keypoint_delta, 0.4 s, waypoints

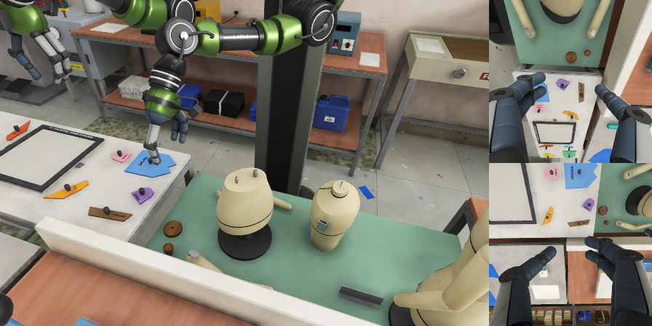R -423 263 595, 1 100 0, 97 -1 -24, 42, tips 0 -30 145, 12 29 146, -12 29 146. L -177 414 537, -7 100 1, -35 -1 -94, 73, tips 0 46 145, 12 -44 147, -12 -44 147. Base. Camera 742, 0 65 76, 100 -1 0

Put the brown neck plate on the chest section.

R465478522495499502504499500t500499500i500500500m500500500 L450489505515503499524500495t500500500i500501500m500500500 B500500500
